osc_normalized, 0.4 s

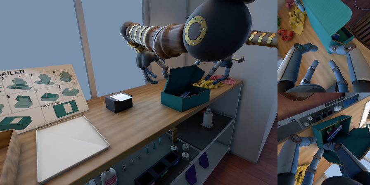R 508 -259 135, 25 55 -79, 78 37 50, 127, tips 0 -47 179, 12 0 179, -1 99 175, -12 0 179. L 625 22 175, -5 -60 -80, -99 -6 10, 63, tips 0 41 179, 41 0 179, 0 -41 179, -41 0 178. Base. Camera 86 498 305, 81 -50 -30, -54 -84 -6

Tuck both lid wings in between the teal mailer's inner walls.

[-0.071, 0.021, -0.058, 0.000, 0.000, 0.000, -0.22, 0.000, 0.000, 0.000, 0.000, 0.000, 0.000, -0.004, -0.029, 0.003, 0.000, 0.000, 0.000, -0.075, -0.021, -0.026, -0.009, -0.209, -0.001, 0.35, 0.000, 0.000, 0.000, 0.000, 0.000, 0.000, 0.000, 0.000, 0.000, 0.000, 0.000, 0.000, 0.000, 0.000, 0.000]
